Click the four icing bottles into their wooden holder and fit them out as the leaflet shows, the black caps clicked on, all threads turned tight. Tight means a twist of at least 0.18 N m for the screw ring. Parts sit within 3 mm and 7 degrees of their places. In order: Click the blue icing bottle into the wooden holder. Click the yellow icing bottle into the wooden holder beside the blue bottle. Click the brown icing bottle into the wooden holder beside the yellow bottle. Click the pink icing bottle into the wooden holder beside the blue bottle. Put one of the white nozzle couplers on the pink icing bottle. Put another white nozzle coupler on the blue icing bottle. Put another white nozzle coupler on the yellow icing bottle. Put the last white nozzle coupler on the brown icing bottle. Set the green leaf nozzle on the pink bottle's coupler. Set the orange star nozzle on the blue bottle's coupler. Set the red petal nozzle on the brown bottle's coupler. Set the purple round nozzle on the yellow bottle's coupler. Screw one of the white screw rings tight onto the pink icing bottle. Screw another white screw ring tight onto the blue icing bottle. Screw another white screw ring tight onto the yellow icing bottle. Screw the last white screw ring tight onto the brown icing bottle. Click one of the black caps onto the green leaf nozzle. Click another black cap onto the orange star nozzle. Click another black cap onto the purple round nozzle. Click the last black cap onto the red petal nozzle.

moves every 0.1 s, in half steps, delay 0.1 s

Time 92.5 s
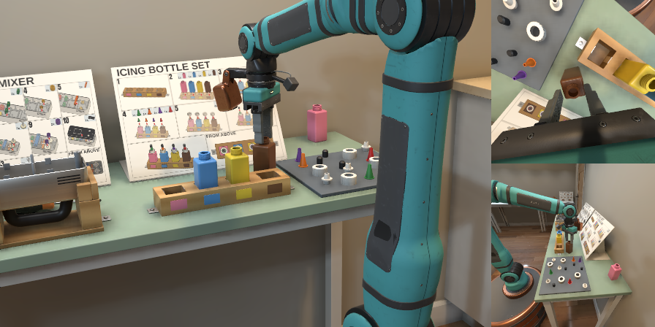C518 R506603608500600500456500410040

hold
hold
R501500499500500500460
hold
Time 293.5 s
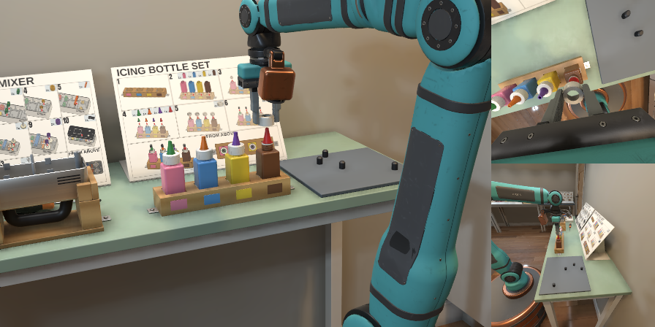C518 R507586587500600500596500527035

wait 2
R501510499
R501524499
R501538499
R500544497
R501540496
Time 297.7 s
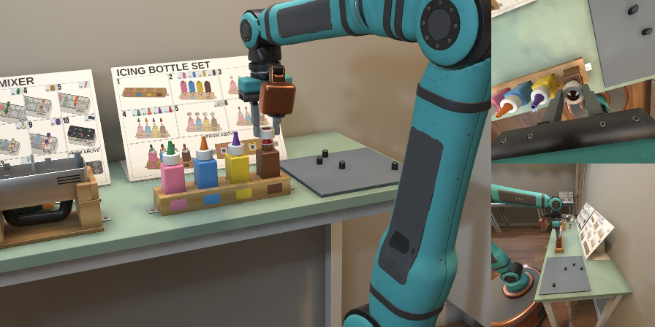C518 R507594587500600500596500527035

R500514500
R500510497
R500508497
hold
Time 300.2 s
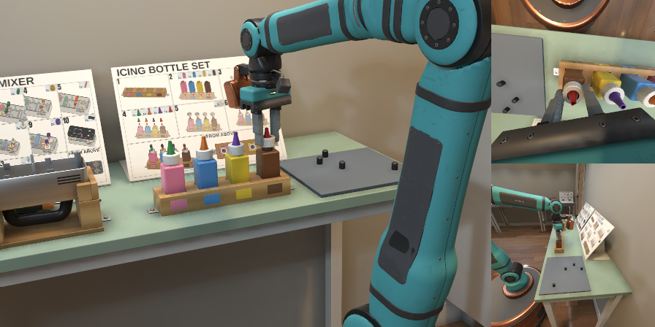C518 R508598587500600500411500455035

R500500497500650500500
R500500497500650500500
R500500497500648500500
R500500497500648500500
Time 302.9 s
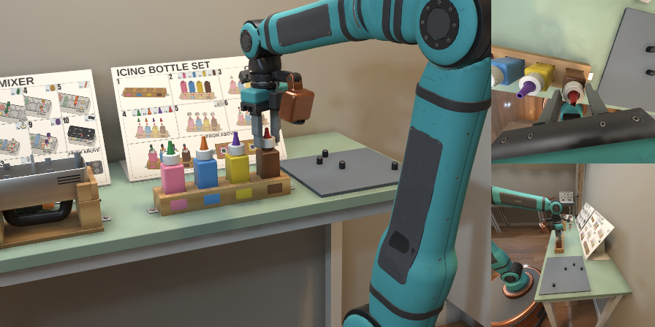C518 R508598587500600500570500571044

R501498499500380500500
R501498499500362500500
R501498499500354500500
R501498499500352500500
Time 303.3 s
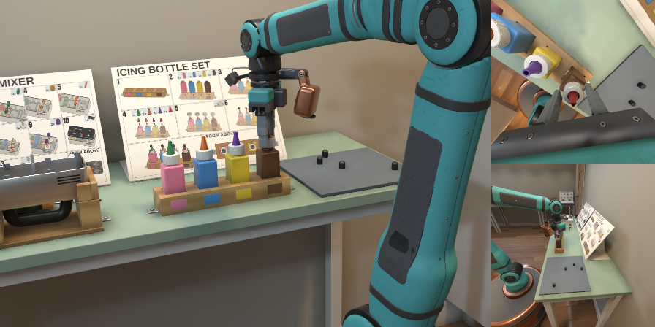C518 R507598587500600500520500598044

R501498499500352500500
R500498497500352500500
R500498497500352500500
R501498499500352500500
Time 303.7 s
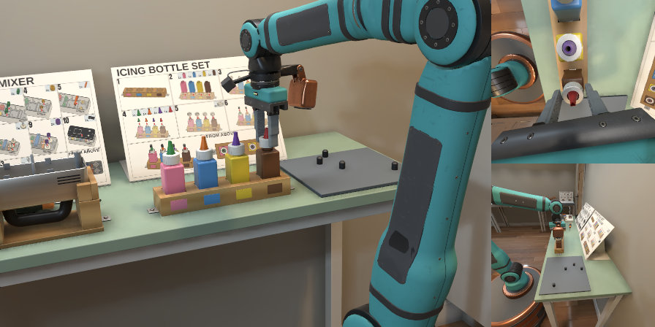C518 R507598587500600500434501575044

R501498499500352500500
R501498499501352501500
R501498499501352501500
R501498499501352501500
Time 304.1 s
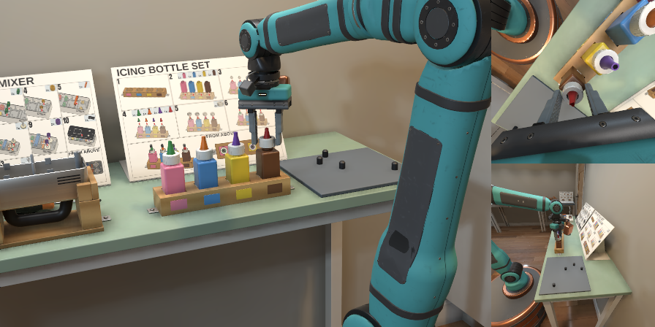C518 R507598587501600500400501503044

R501498499500352500500
R501498499500352500500
R501498499500352500500
R501498499499352501500
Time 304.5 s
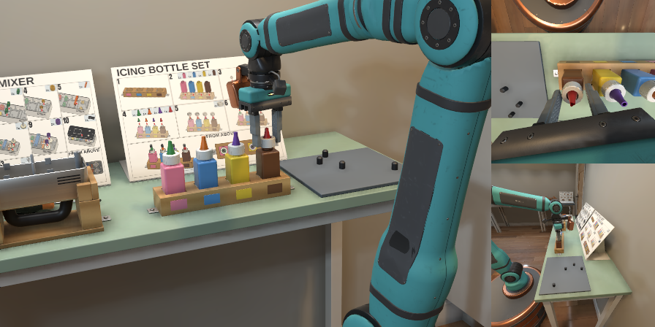C518 R507598587501600501422501437044

R501498499499352501500
R501498499500352500500
R501498499500352500500
R501498499500352500500
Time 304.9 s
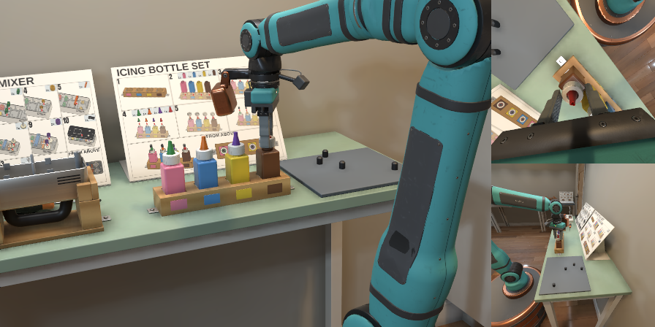C518 R507598587500600500493500400044

R501498499500356500500
R500498500500372500500
R501498499500394500460
R501498499499432499460
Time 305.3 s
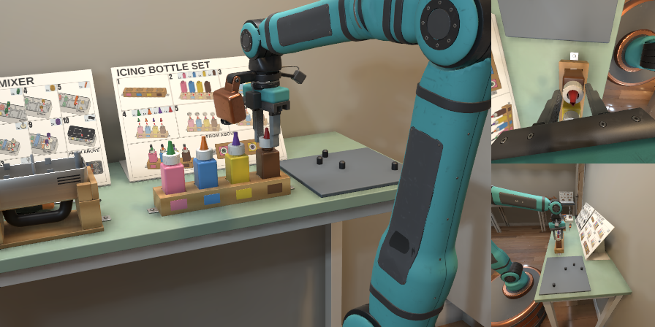C518 R507598587500600501572501431044

R501498499499464499460
R500498500500488500490
R500498500500502500490
R500498500500526500490
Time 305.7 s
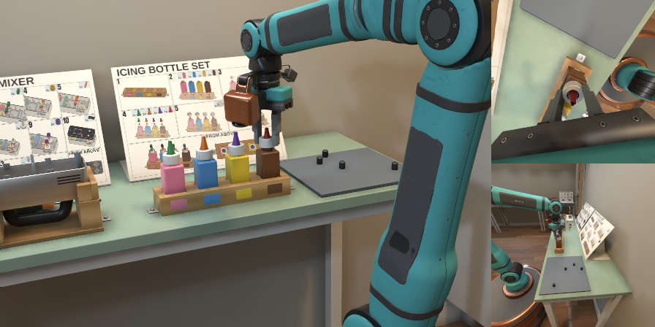C518 R507598587500600500586501449035

R500498500500556500500
R500498500500592500500
R501498499500622500500
R501500499500640500500
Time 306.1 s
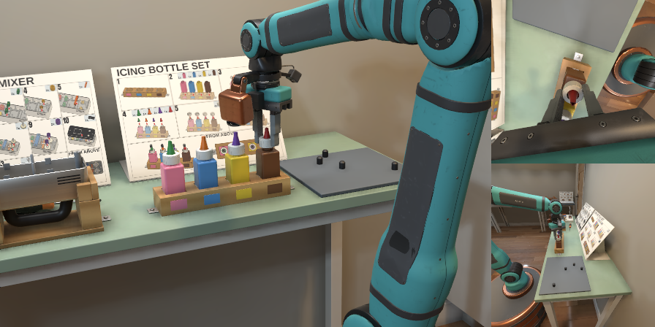C518 R507598587500600500566501425034

R501500499500648500500
R501500499500648500500
R501500499500648500500
R501500499499648501500
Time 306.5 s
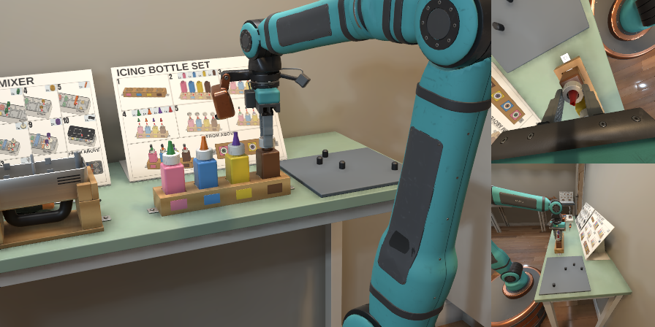C518 R507598587500600501502501400034

R500500497499648501500
R501500496499648501500
R501500496500648500500
R501500496500648500500
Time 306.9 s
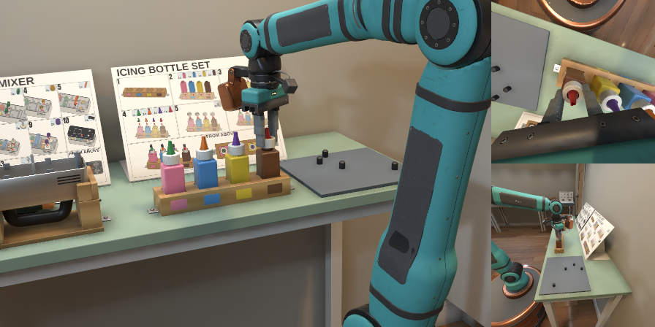C518 R507598587500600500428501430034

R501500496500648500500
R501500496500648500500
R498500496500648500500
R498500496500650500500
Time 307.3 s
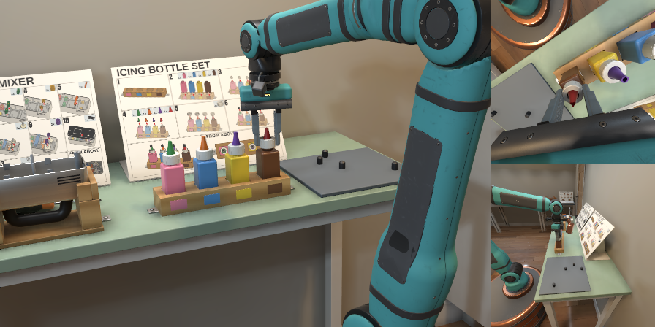C518 R508598587501600500400501505034

R498500496500650500500
R498500496501650501500
R498500496501648501500
R498500496501648501500
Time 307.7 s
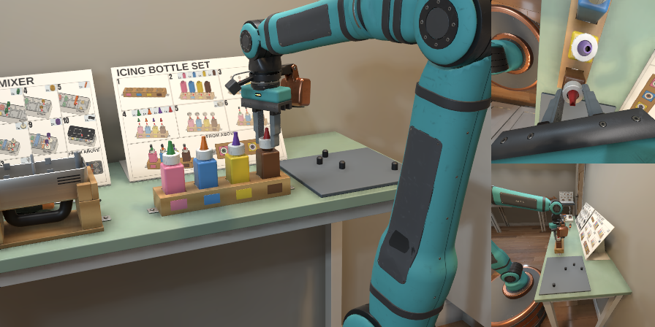C518 R508598587501600500444500583034

R497500497500648500500
R497500497500648500500
R497500497500644500500
R497500497501628501500
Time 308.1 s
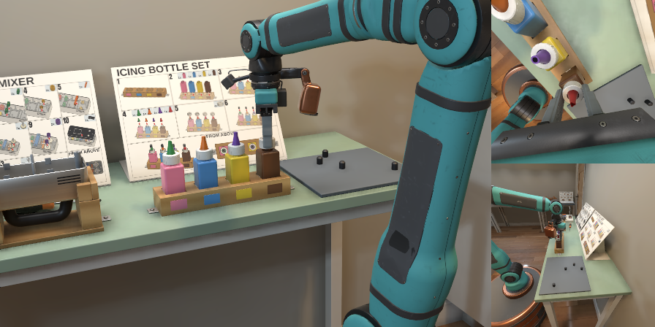C518 R508599587501600500512500599034

R497500497501606501500
R499500499501568501500
R499500499500536500500
hold
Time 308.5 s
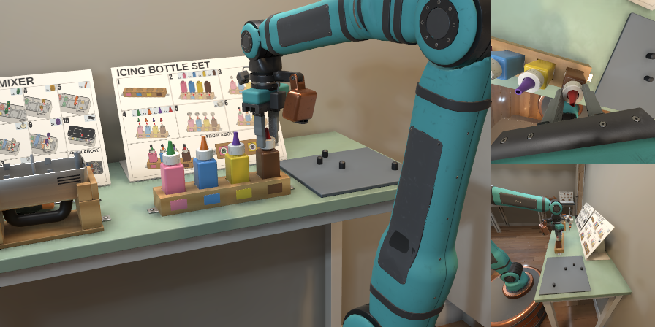C518 R508599587500600500570500571034

hold
hold
hold
R499500499501500501510
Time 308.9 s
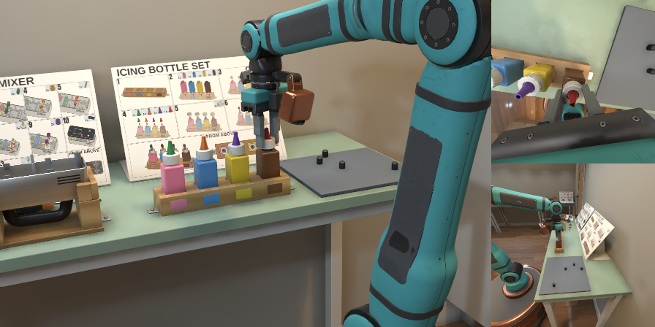C518 R508599587500600499573500569034

hold
hold
hold
R501496499500484500500
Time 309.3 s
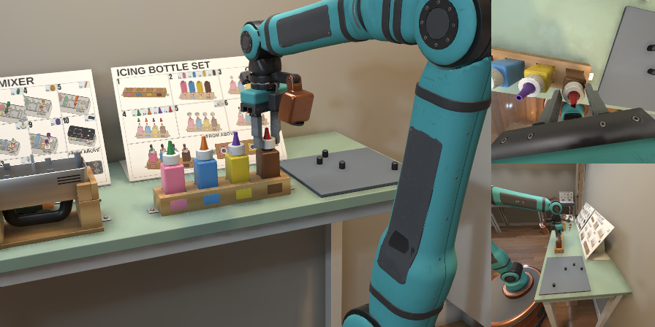C518 R507599587500600500573500569044

R501496499500460500500
R501496499500426500500
R501498499500392500500
R501498499500370500500
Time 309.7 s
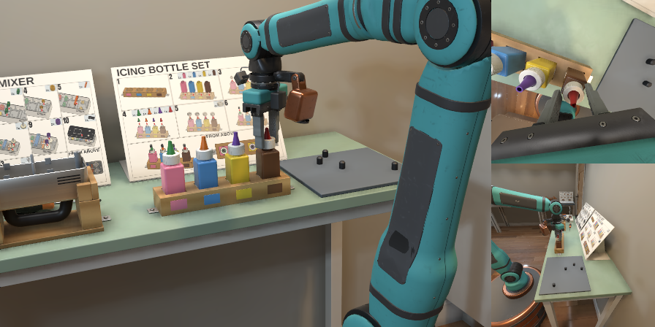C518 R507599587500600500555500584044

R501498499500356500500
R501498499500354500500
R501498499500352500500
R501498499500352500500
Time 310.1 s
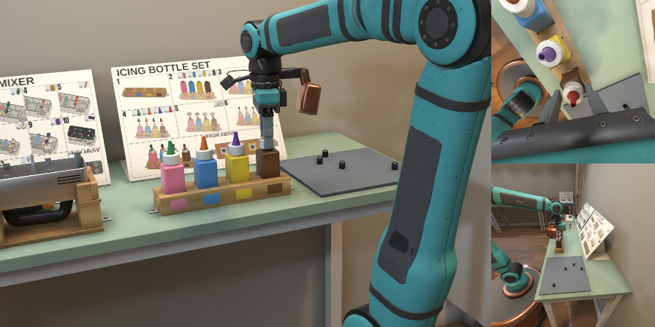C518 R508599587500600499470501596044

R500498497501352501500
R500498497501352501500
R501498499501352501500
R501498499501350501500
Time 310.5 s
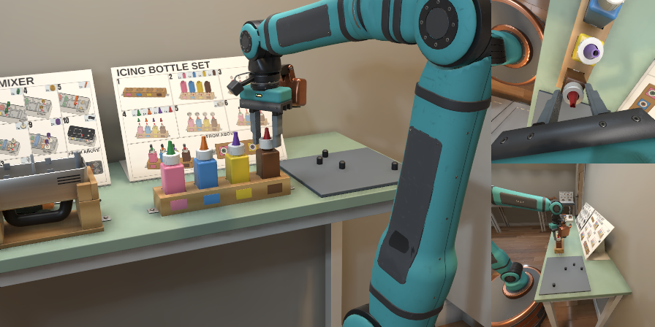C518 R507599587500600500410500543044

R500498500500350500500
R501498499500352500500
R501498499500352500500
R501498499501352501500
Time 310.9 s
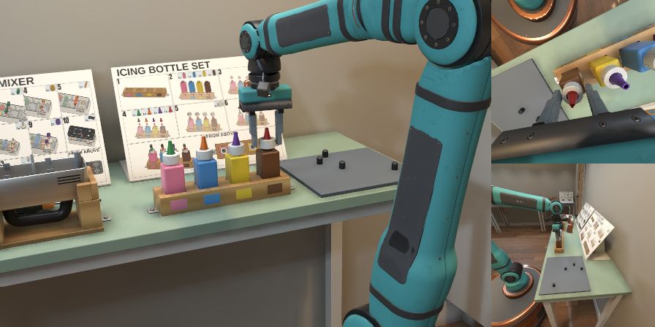C518 R507599587501600500407501463044

R501498499501352501500
R501498499500352500500
R501498499500352500500
R501498499500352500500
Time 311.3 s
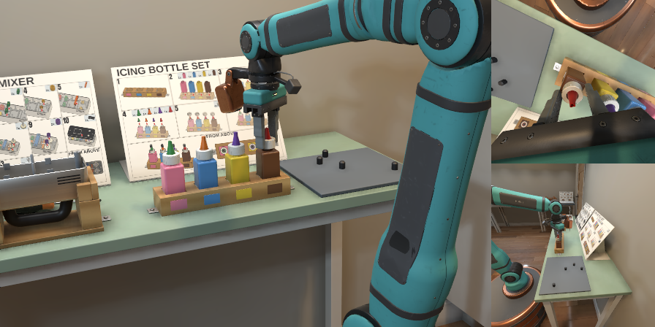C518 R507599587500600501454501411044

R501498499499352501500
R501498499499352501500
R501498499499352499500
R500498500500362500500
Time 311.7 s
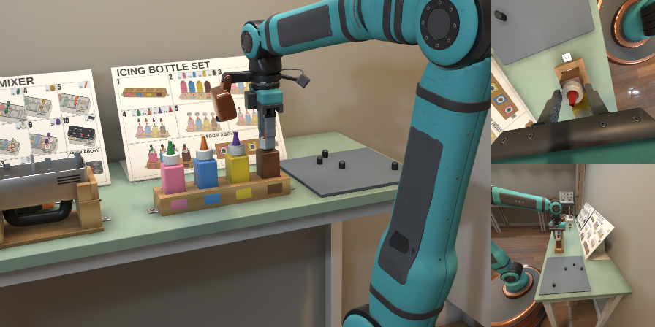C518 R507599587500600500534500406044

R501498499500380500500
R501498499500412500460
R501498499500448500460
R500498500500478500465
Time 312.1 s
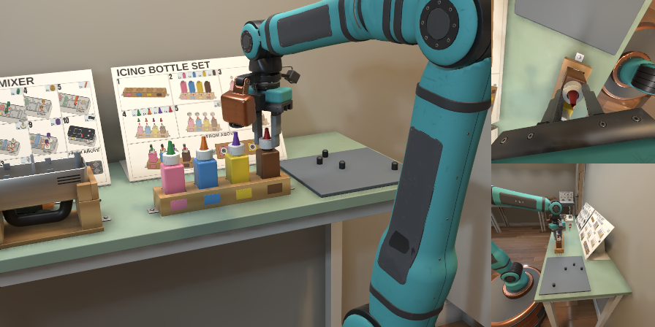C518 R507599587499600500583501444035

hold
R500498500500514500500
R500498500500540500500
R500498500500574500500
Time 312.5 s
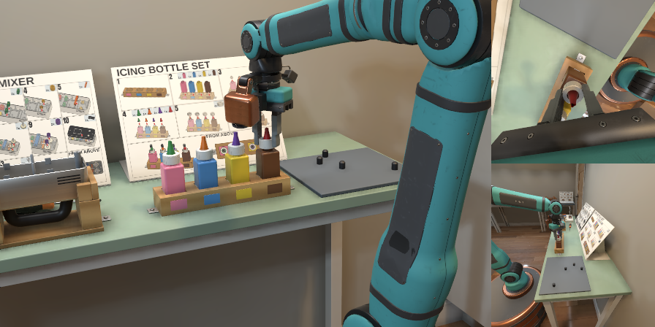C518 R507599587499600500583500444035

R501498499500608500500
R501498499500632500500
R501498499500646500500
R501498499500648500500
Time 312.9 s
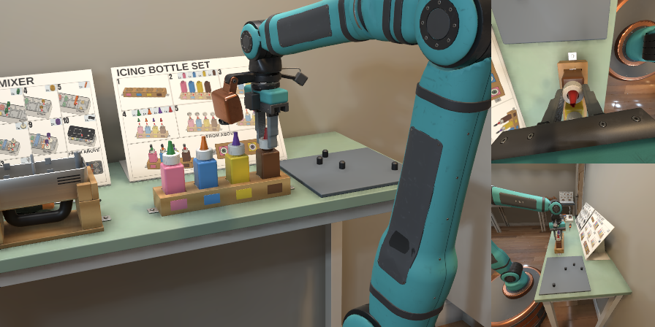C518 R507599587500600500542501409035

R501498499500648500500
R501498499500648500500
R500498497500648500500
R500498497500648500500
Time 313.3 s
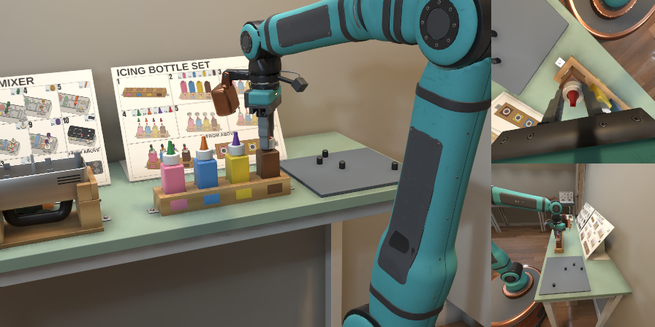C518 R507599587500600501462501407035

R500498497500648500500
R501498496499648501500
R501500496499648501500
R501500496500648500500
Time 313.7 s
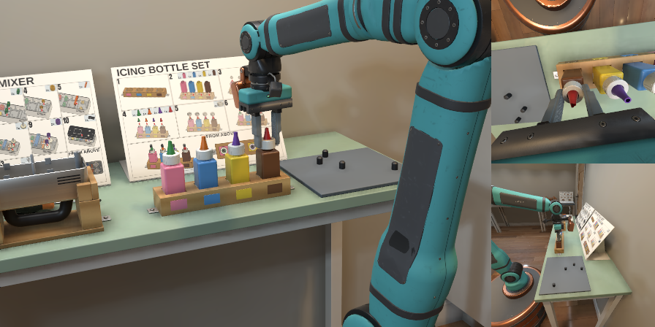C518 R508599587500600500403500474035

R500500497500648500500
R498500496500650500500
R498500496500650500500
R498500496500648500500
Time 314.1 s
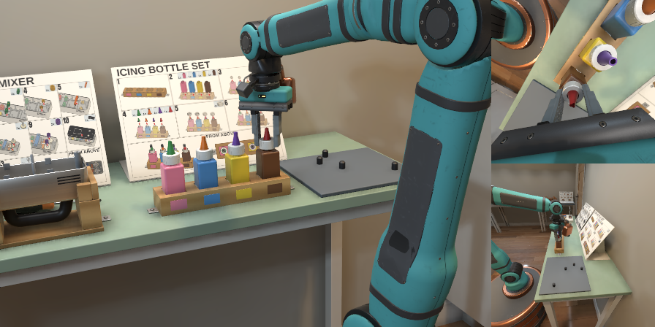C518 R508599587501600500410501544035

R498500496500648500500
R498500496500648500500
R498500496500648500500
R497500497500648500500
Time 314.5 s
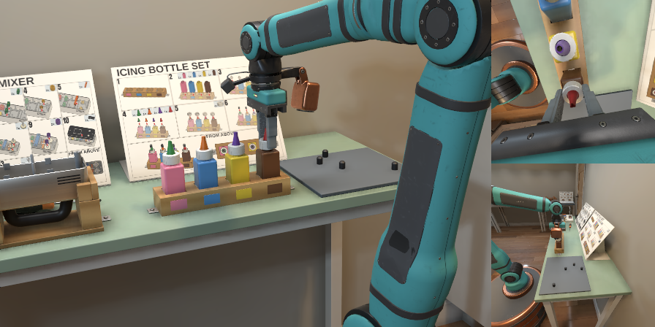C518 R508599587501600500471500596035

R497500497501648501500
R497500497501638501500
R497500497501620501500
R499500499500588500500
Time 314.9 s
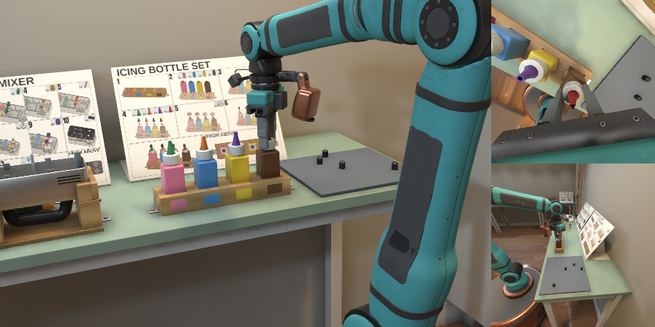C518 R508599587501600500548500588035

hold
R499498499501522501500
hold
hold
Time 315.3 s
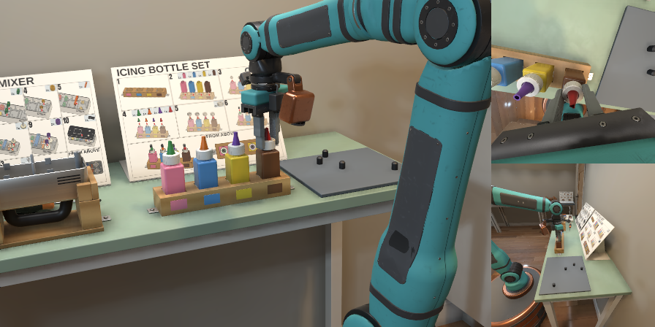C518 R508599587500600499572500569035

hold
R499498499500500500510
hold
hold
hold
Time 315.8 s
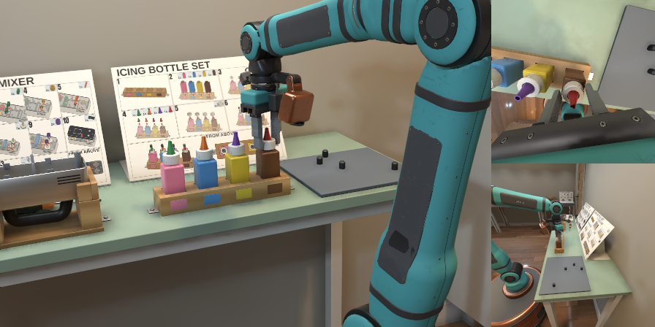C518 R507599587500600499573500569045

R501498499501494501500
R501498499501472501500
R501498499501444501500
R501498499500408500500
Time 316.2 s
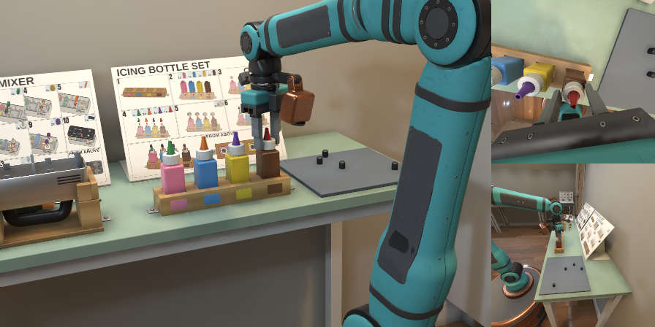C518 R507599587500600500568500574045

R501498499500380500500
R501498499500362500500
R501498499500354500500
R501498499500352500500
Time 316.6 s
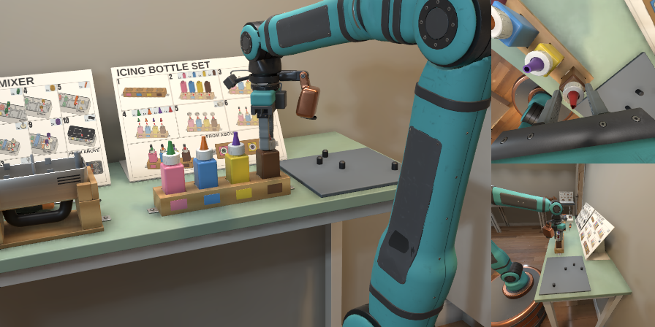C518 R508599587500600500500500600045

R500498497500352500500
R500498497500352500500
R501498499501352501500
R501498499501352501500
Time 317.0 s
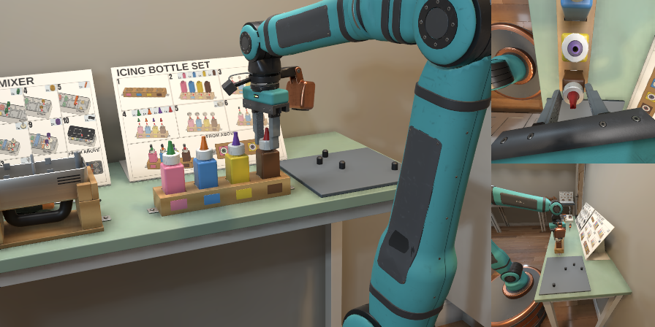C518 R507599587501600499434501575045

R501498499501352501500
R501498499500352500500
R501498499500352500500
R501498499500352500500
